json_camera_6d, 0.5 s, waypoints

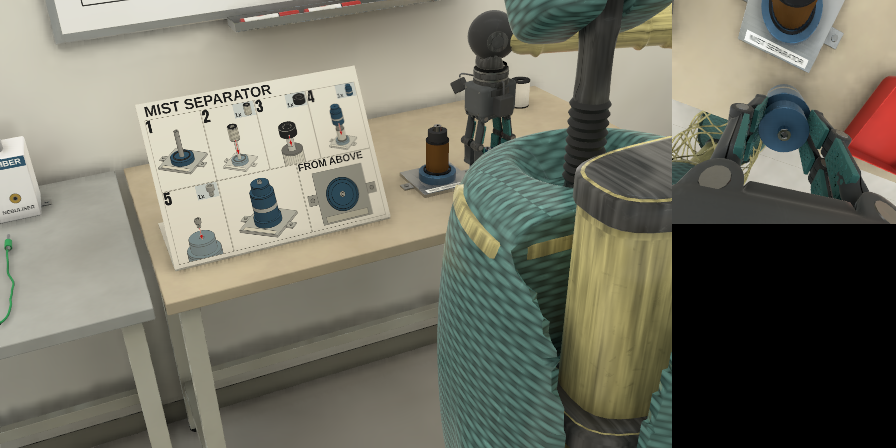R 292 -135 1425, 6 87 50, 88 -28 38, 49. Base. Camera 700, -6 -87 -49
{"arm": {"position": [0.292, -0.135, 1.425], "rotation": [-0.469, -0.414, 0.780, 0.881, -0.283, 0.380], "gripper": 0.049}, "base": [0.000, 0.000, 0.000]}

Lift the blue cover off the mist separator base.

{"arm": {"position": [0.292, -0.135, 1.426], "rotation": [-0.469, -0.413, 0.780, 0.881, -0.283, 0.379], "gripper": 0.076}, "base": [0.000, 0.000, 0.000]}
